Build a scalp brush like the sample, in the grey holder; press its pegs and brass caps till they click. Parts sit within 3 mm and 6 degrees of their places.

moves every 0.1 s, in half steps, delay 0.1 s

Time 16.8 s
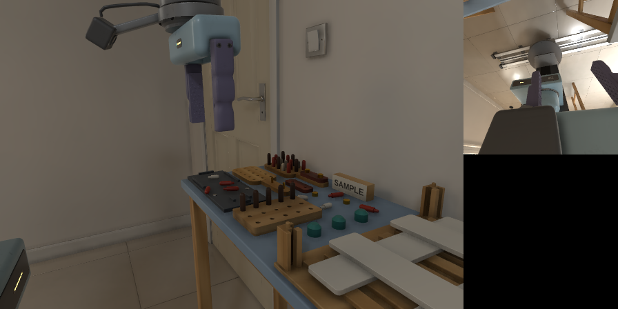C513 R491510336500600500540500408072e424417315

hold
B500504500
B500515500
B499529500
B499542500
B499551500
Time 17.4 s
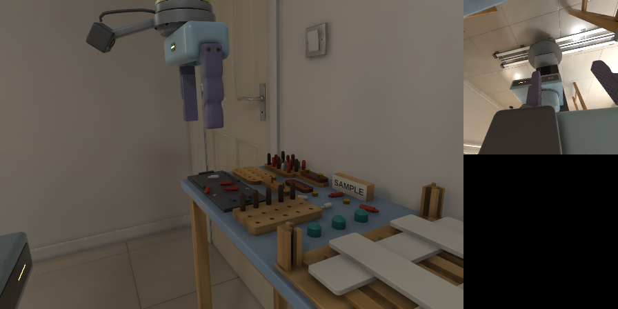C513 R486510346500600500540500408072e419417325

B499556500
B499557500
B499553499
B499546499
B499534500
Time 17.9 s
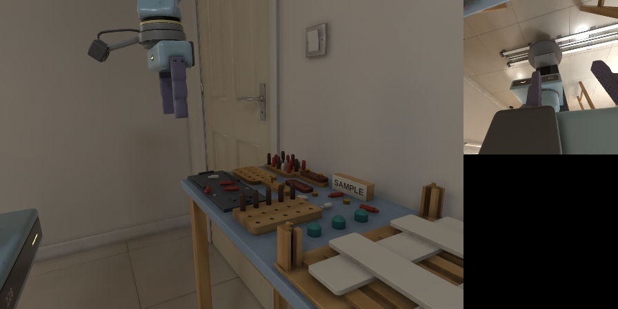C513 R473510375500600500540500408072e407417352

B500522500
hold
hold
R501498496500500500460 B500500500
R499492502500500500460
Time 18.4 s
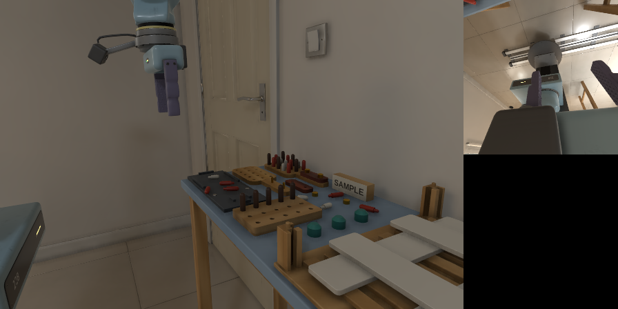C513 R472510378500600500540500408070e405417357

R499484508500498500460
R503484516500488500460
R507490533500478500465
R508496548500470500500
R509500557500466500500
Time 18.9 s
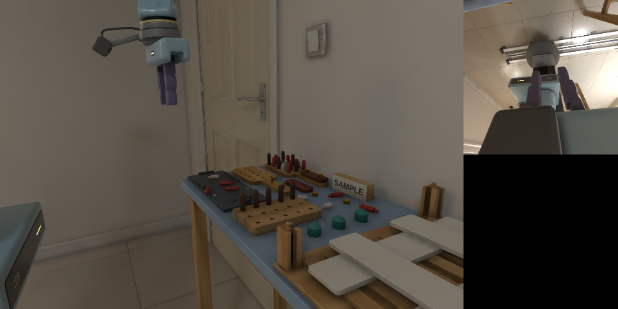C513 R473507385500600500553500415019e405417359

R509506561500462500500
R511514562500462500500
R510538559500462500500
R509562561500462500500
R511578562500462500500
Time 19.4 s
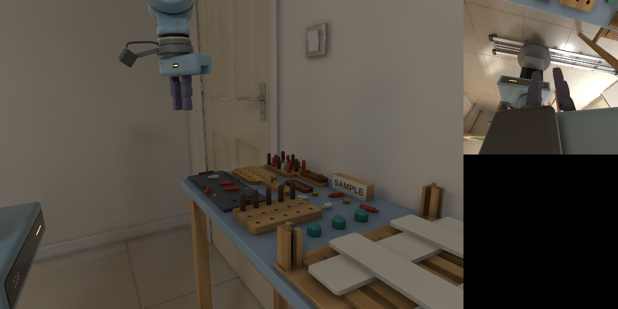C513 R475515402500600500580500440019e416422366

R510582559500462500500
R509584561502462501500
R511586562503462499500
R509584561501464498500
R508582559500464500500
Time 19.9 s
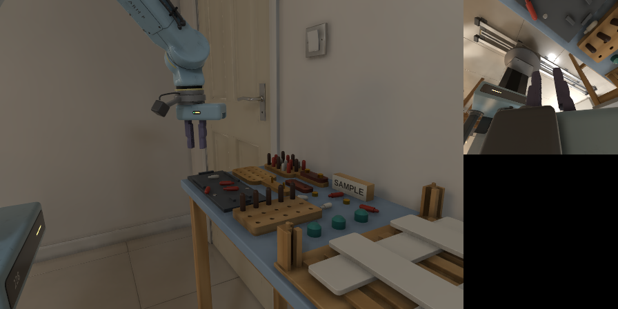C513 R478540420500600500597500476019e433433378

R510582553500466500500
R507578543501472498500
R505556527501484498500
R502532511500494500500
R502516501
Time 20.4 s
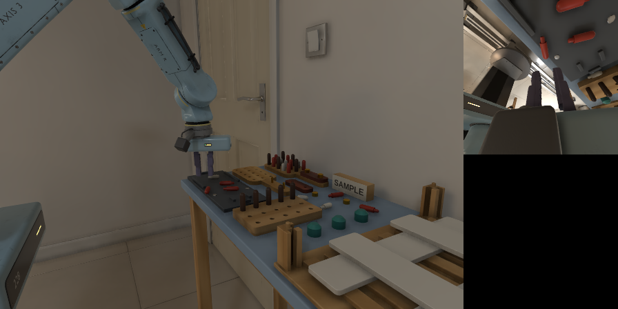C513 R479556428499600500600501494019e443444388

hold
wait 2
R500500500
hold
hold
R502518507501500498500
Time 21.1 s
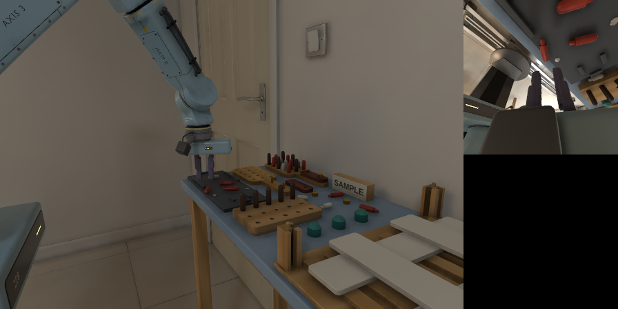C513 R480556428500600500600500493019e443444388

R503536514
R504536518500502500500
R503524516
R501520509
R501520503
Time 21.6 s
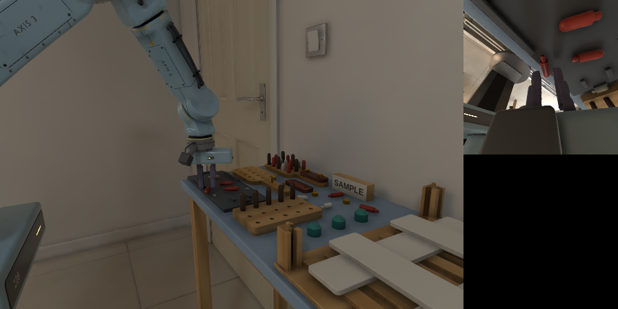C513 R480565432500600500600500492019e446450392

R503516499
R503510499
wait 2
R500500500
hold
R500500500500500500482
R500500500
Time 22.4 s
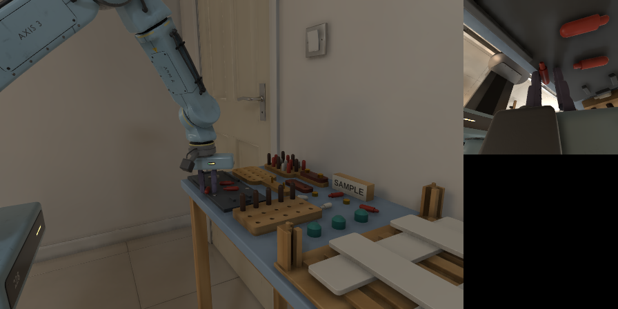C513 R481566432500600500600500492018e447452393

hold
hold
hold
hold
R500498500
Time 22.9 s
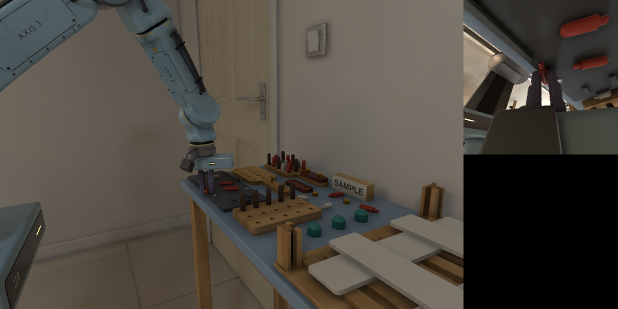C513 R481567432500600500600500492010e447452393

R500486500
R505472498
R523450489
R543436477
R562442465
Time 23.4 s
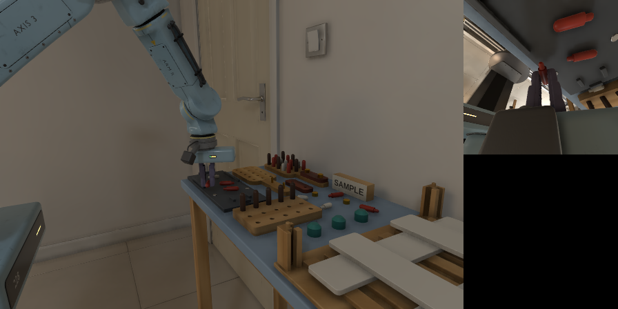C513 R486556429500600500600500492010e446447388

R579460459
R590480454
R590494453500502500500
R593500451
R590500453
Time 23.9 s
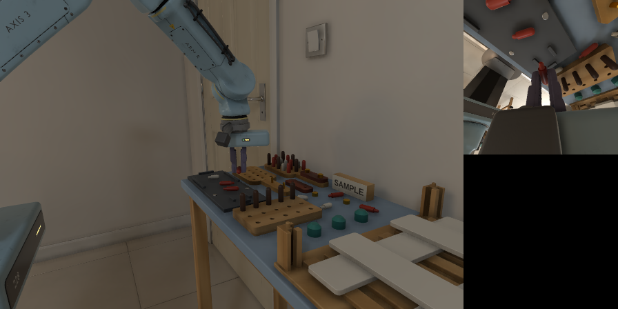C513 R507551418500600500600500492010e455452379

R590500453
R590502453
R590504453
R590506454
R587522456
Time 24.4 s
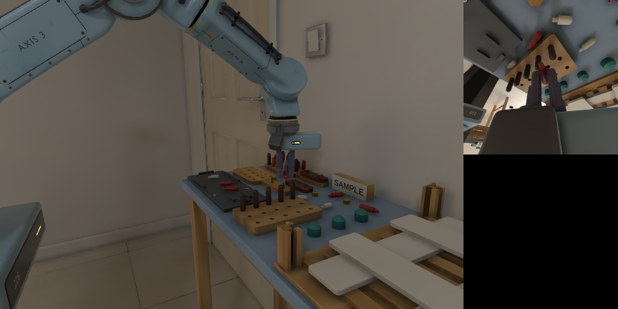C513 R535551404500600500600500492010e467466373

R582540458500502500500
R572554463
R561558469
R537552482
R518544492
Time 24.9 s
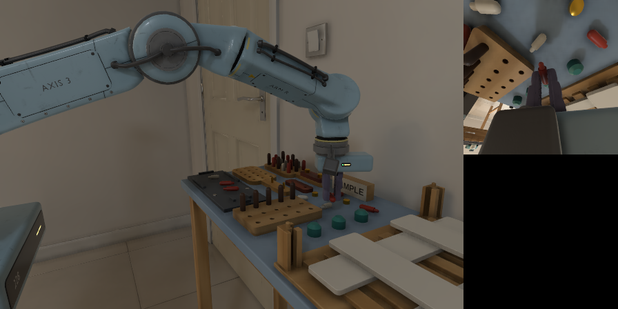C513 R552565395499600500600501491010e478491371

R505528498
R500518500
hold
R500502500
hold
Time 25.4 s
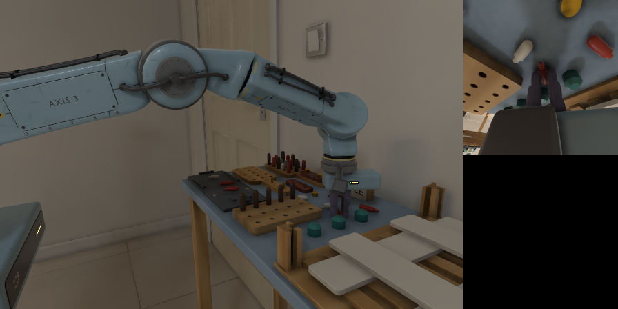C513 R553569395500600500600500491010e479494371

hold
R500500500500500500510
R500500500500500500508
hold
hold
R499492502
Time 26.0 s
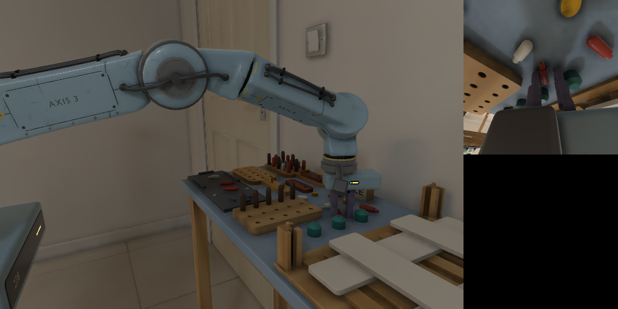C513 R553569395500600500600500491019e479494371

R497478501
R492454504498496499500
R484430509494488500500
R473422520491480501500
R462424527487472501500
